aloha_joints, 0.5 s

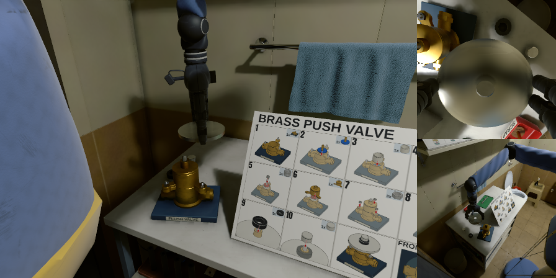R joints 92 16 -110 97 -72 -2 145, 730 20 986, 1 -2 -100, 90 43 0, 127, tips 0 -78 177, 15 72 177, -15 72 178. Torso joints 875. Camera 69 -281 1276, 84 36 -42, 37 -93 -4
[1.606, 0.288, -1.912, 1.699, -1.259, -0.027, 2.529, 0.83, 0.000, -0.078, 0.177, 0.015, 0.072, 0.177, -0.015, 0.072, 0.178, 0.875]

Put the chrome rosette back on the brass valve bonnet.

[1.601, 0.300, -1.905, 1.752, -1.268, -0.043, 2.568, 0.74, 0.000, -0.057, 0.179, 0.015, 0.055, 0.179, -0.015, 0.056, 0.180, 0.875]
